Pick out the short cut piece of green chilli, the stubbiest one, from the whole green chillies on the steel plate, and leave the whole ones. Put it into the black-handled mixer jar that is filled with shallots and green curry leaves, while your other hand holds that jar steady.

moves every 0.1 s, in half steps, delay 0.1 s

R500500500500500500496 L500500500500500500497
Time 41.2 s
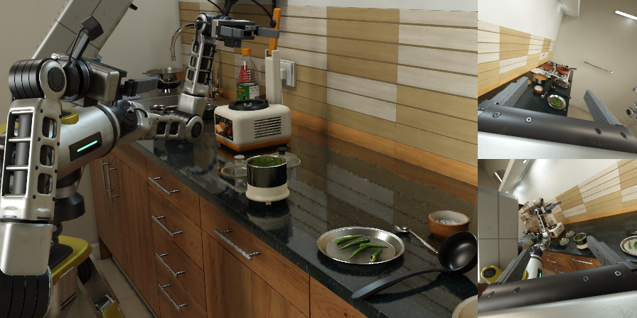C517 R444534510538511592588526461110e415595433 L507531633563507423424490436110e452596665

R510508500497502500500 L502506501503502500500
R526520500494502501491 L502514501507508501492
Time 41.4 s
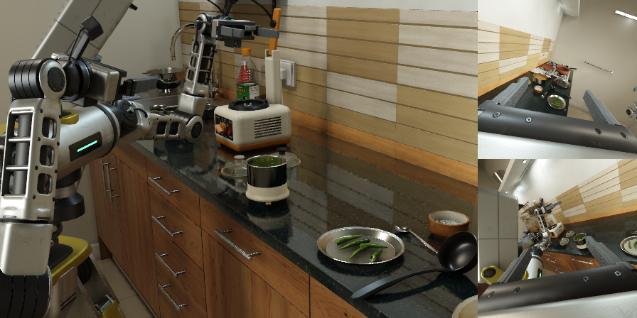C517 R445535510539511592588525460106e415595433 L507532633563508423423491437107e452596665

R546536500493504502500 L506526502512514501500
R564550499489508504491 L510534503517518501493
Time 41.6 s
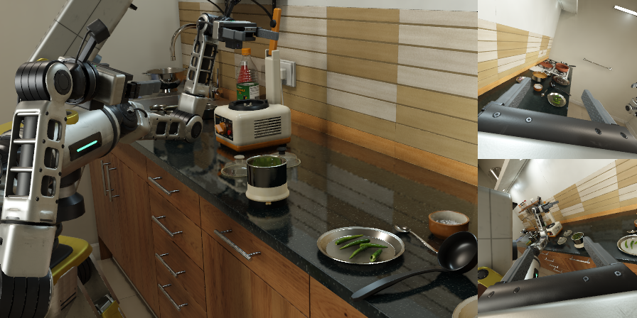C517 R450539510540514591587525458097e415597434 L508535633559511420420493440100e452596665

R578560497485510503500 L510542503519522502500
R582564498485510503490 L510544503522524502493
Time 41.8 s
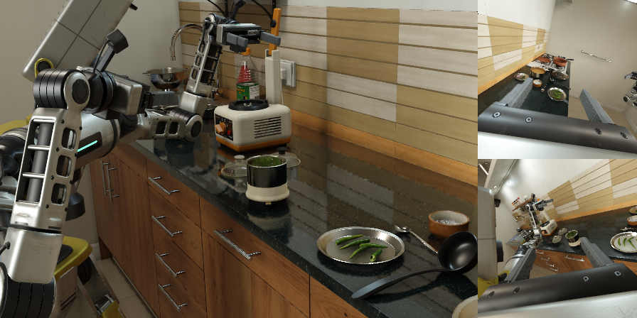C517 R458545509543519588585524454088e416599434 L509539634552517416415497447093e452594665

R582564498484510505500 L510546503522524502500
R584566497484510505490 L509546505522524502492
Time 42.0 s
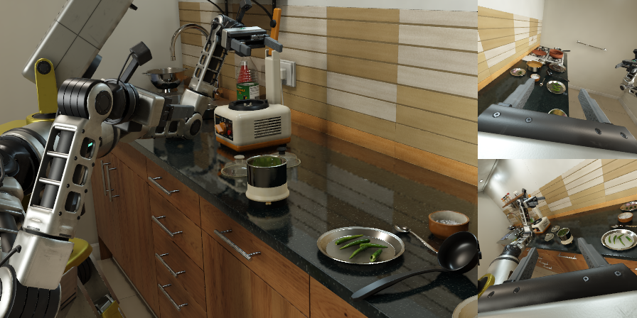C517 R467552509545525586583522449078e417600435 L510544634544525414411500455086e452592666

R584566497485510503500 L509546507522524502500
R584566497485512503490 L509544507524524501493
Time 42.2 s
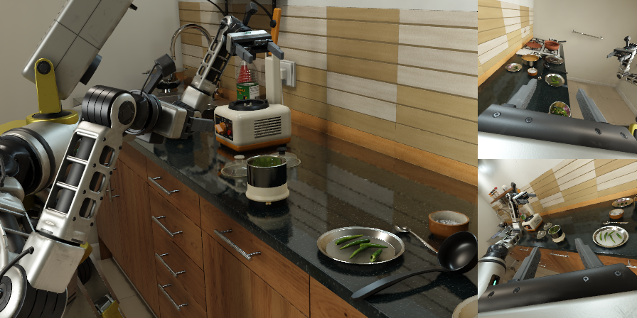C517 R477560509548531582581520445068e418602437 L511549635536532412407503463078e451589667

R584564497484512505500 L509544505524524501500
R582564495484512505491 L508546503522524502494
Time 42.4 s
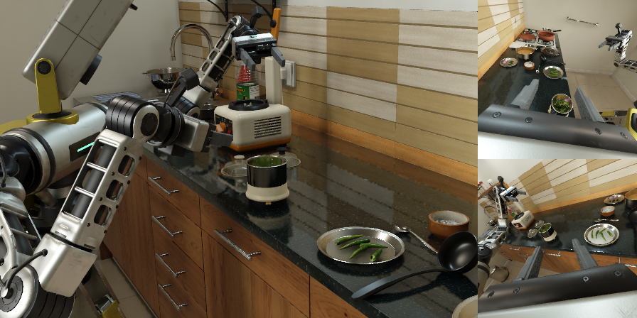C517 R486567509550537578579518441058e421602438 L512554635527540413404506473071e450584669

R574556497485510503500 L505544509519522502500e453420524
R560544498488508503500e522506520 L505536509516516502500e441386520
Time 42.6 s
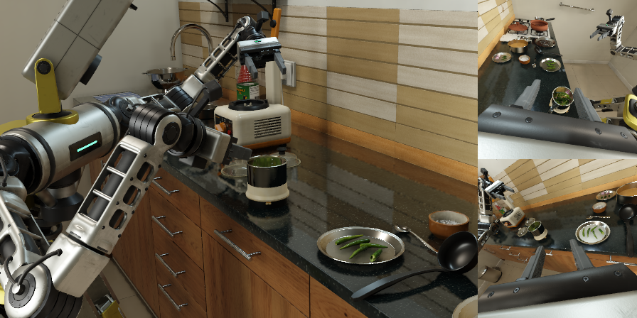C517 R494574508552542574576516437049e423602440 L513559636519547414402507482065e445576671

R550536498489506501500 L506528505514514501500e466398504
R554542496490508503491 L509528502513516500493e493428489
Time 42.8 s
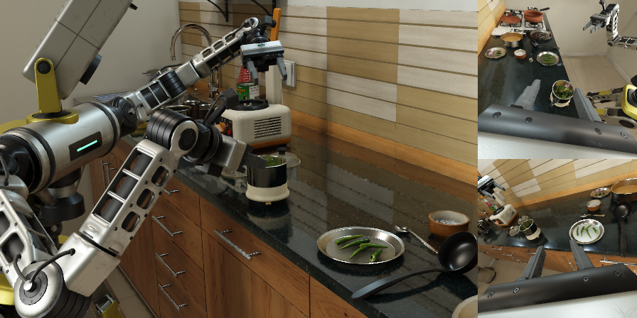C517 R499578508553545571575514435049e426603443 L513562637514552416401507487065e441564672

R568550497488510503500 L510540503517520501500
R576558501486510502492 L509548505522522502493
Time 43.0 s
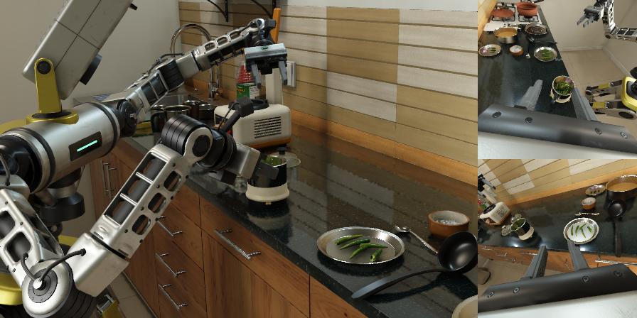C517 R507583508555549567572512432040e428603445 L514566637508557418400507495058e442558670

R578562500486508502500 L509554505523524500500
R578562500486508505495 L510558503523524500494
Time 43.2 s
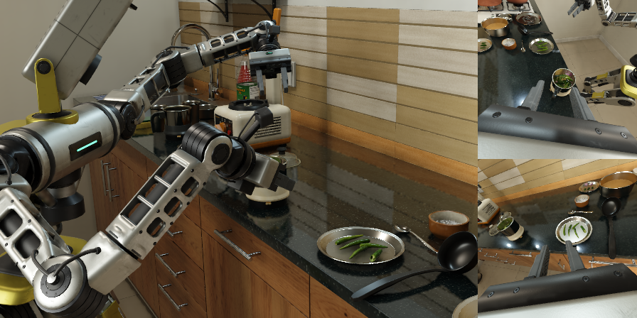C517 R515590508557553563570509429032e431603448 L515572638501564423400507505051e446553667

R576560503486510505500 L509560502522524502500
R573558507488510503496 L507564501522524502496
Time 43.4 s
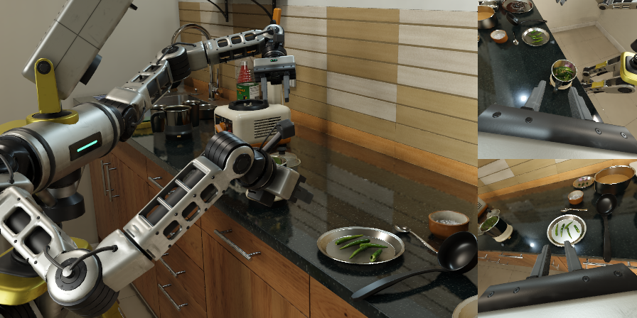C517 R524597508557558558568507427027e435602452 L516579638493570429401506515045e450551665

R569556508489508501500 L508570496522522502500
R565556510489508501500 L506570492519520502500
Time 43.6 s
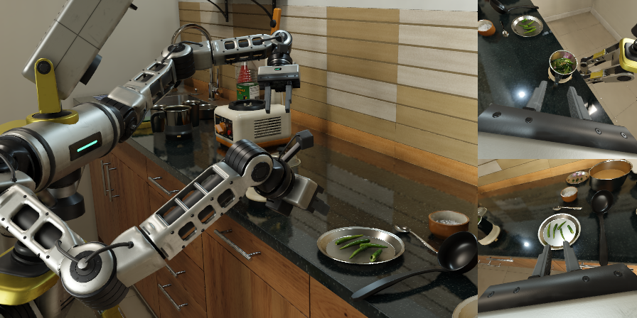C517 R531603509558561554566504425023e439602456 L517586637487575435403503524041e453550662

R559550513492506501500 L504566488514516501500
R549540515493504499500 L501556486511512499500
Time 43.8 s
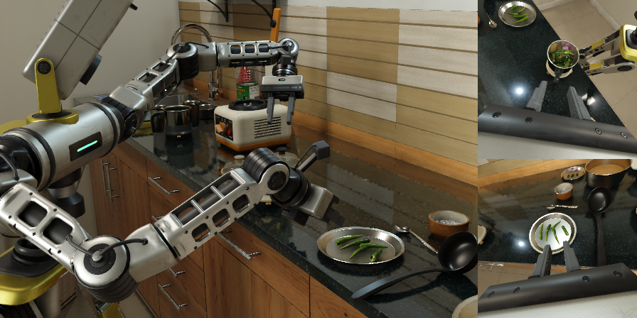C517 R538609511559563551564502423023e442601461 L518594636482578441405501530041e456550661

R536530513496504499500 L499542489508508499500
R522518507497504500500 L499526492504504501500
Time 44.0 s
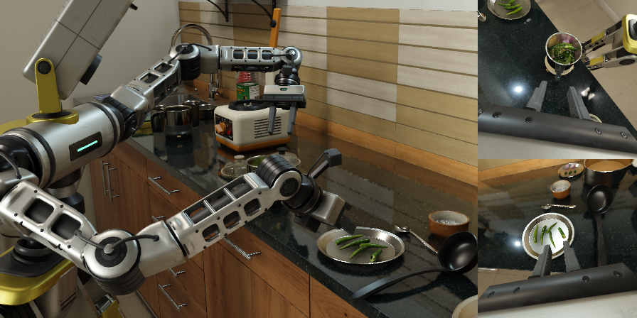C517 R542613512560564549563500422023e444601464 L518599635481580444406501533041e456551660

R510508503 L500512497
hold
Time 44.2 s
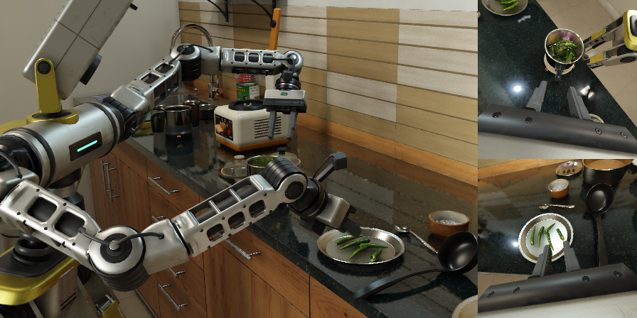C517 R543614513560565548562500422023e445600465 L518600634480581445406500534041e457551660

hold
hold
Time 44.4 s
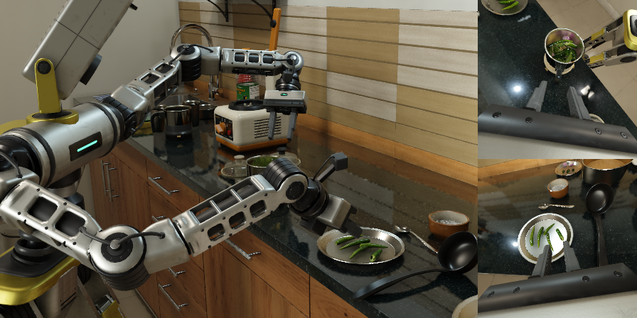C517 R543614513560564548562500422023e445600465 L518600634480581444406500534041e457551660

R515508509 L498510493
R531518522 L494522485
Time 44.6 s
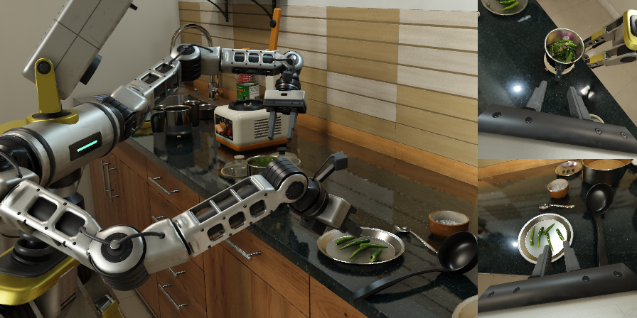C517 R545615513560564548562500422023e446600466 L517601634480581445406500534041e457551660

R543526533 L494530482
R549532535 L492532481500498500500
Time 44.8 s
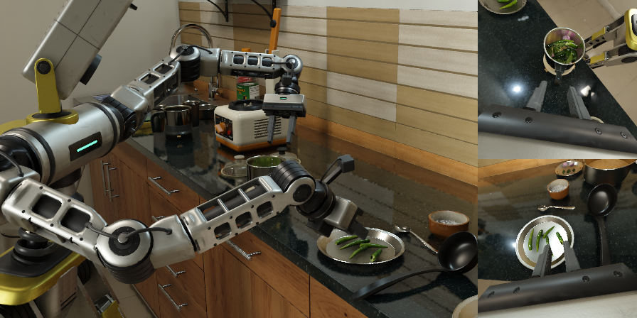C517 R549617517560565548562500422023e449599472 L517604632480581445406500534041e456552661

R550536534 L490532480
R543536529 L490530480
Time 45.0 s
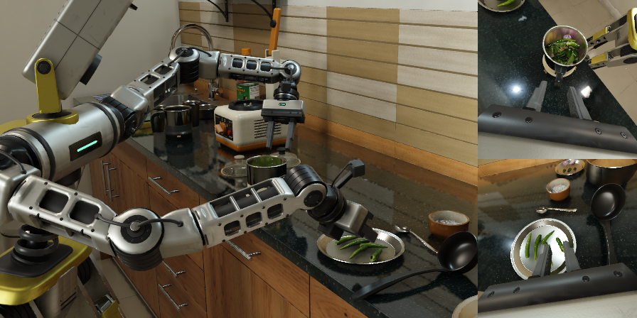C517 R555621520559565548562500422023e452596480 L516608629480581445406500533041e455553662

R528536519 L492526481500498500500
R514534511 L494522482
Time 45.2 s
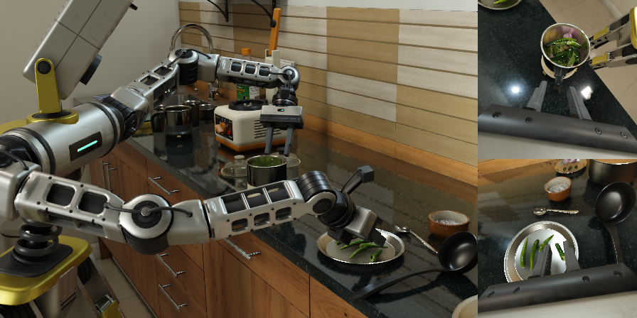C517 R558625523559565548563500422023e454594486 L515611627481581444406500533041e454554663

R508530503 L495518484
R503524502 L496516489
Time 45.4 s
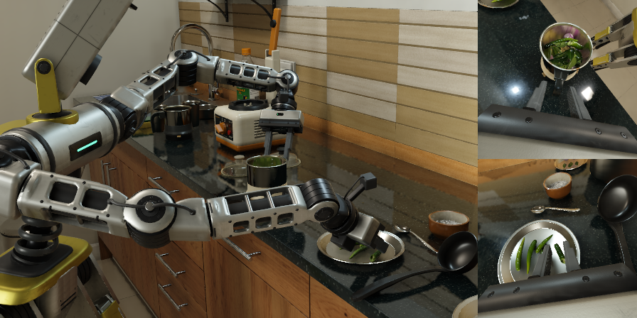C517 R559629523560564548562500422023e454593489 L514613625481581444405500533041e454555663

R502514501
L498502499
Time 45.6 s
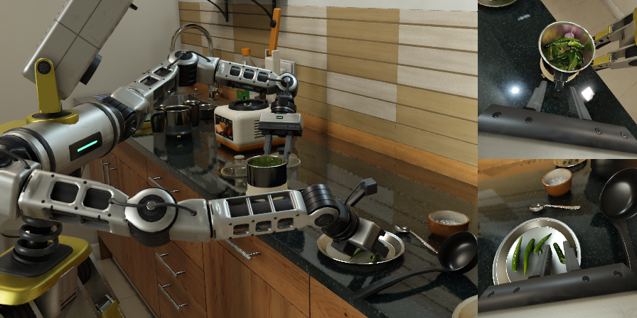C517 R559631524560564548562500422023e454594489 L514614625481581444405500532041e454555664

hold
hold
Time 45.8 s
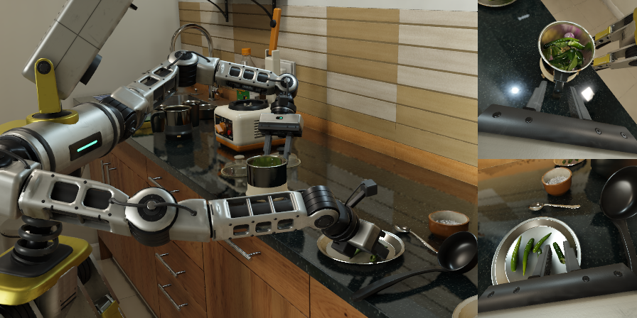C517 R559631524560564548562500422023e454593489 L514614625481581444405500532041e454555664

R500500500500500500496 L500500500500500500496
hold
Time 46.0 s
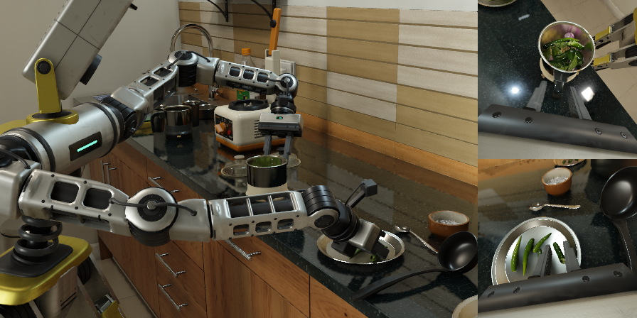C517 R559631524560564548562500422022e454593489 L514614625481581444405500532037e454555664

L500500500500500500496
R500500500500500500496
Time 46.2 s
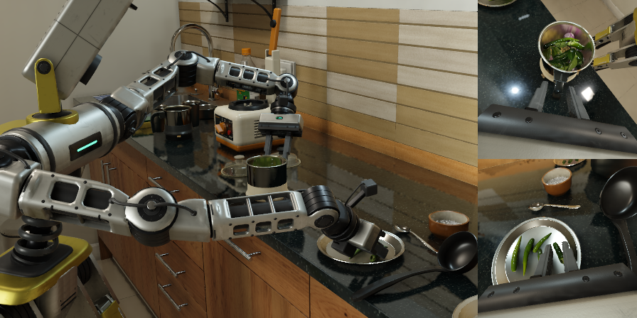C517 R559631524560564548562500422019e454593489 L514614625481581444405500532033e454555664

L500500500500500500496
R500500500500500500496
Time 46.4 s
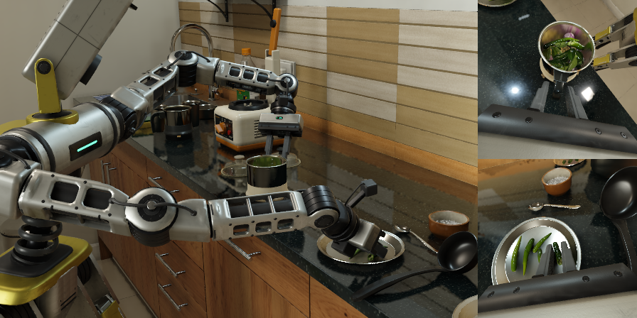C517 R559631524560564548562500422015e454593489 L514614625481581444405500532029e454555664

L500500500500500500496
R500500500500500500497
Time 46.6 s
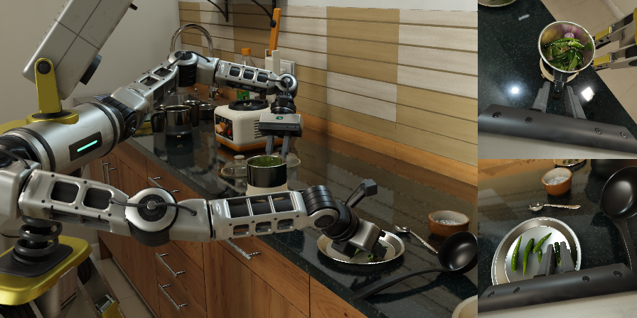C517 R559631524560564548562500422012e454593489 L514614625481581444405500532025e454555664

L500500500500500500496
hold
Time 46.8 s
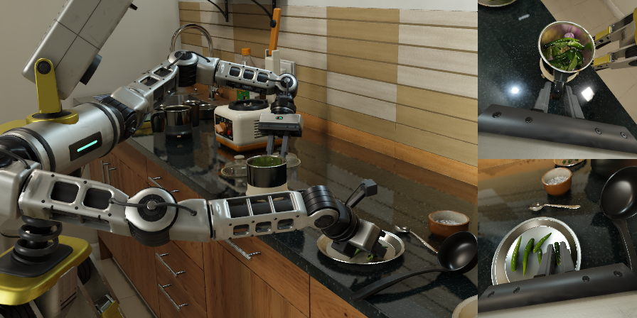C517 R559631524560564548562500422011e454593489 L514614625481581444405500532021e454555664

L500500500500500500496
hold
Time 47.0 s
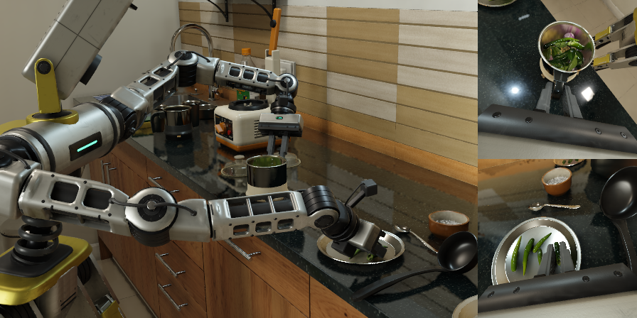C517 R559631524560564548562500422011e454593489 L514614625481581444405500532017e454555664

L500500500500500500496
hold
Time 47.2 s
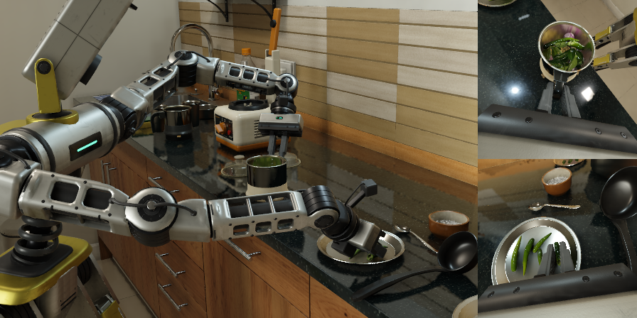C517 R559631524560564548562500422011e454593489 L514614625481581444405500532015e454555664

L500500500500500500496
hold
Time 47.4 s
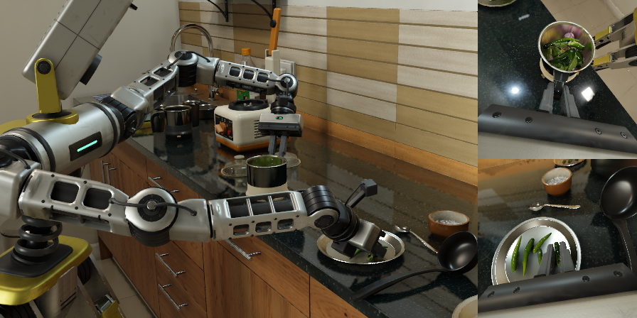C517 R559631524560564548562500422011e454593489 L514614625481581444405500533014e454555664

hold
hold
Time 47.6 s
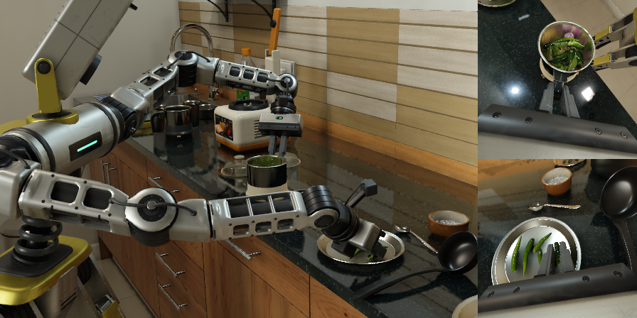C517 R559631524560564548562500422011e454593489 L514614625481581444405500533014e454555664

hold
R499478502
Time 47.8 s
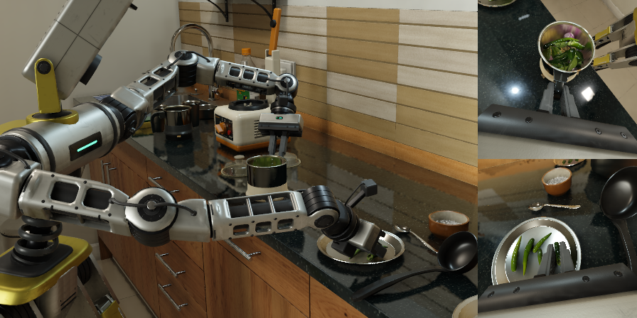C517 R559631524560564548562500422011e454593489 L514614625481581444405500533014e454555664

R496456505500498500500
R493436512501496498500
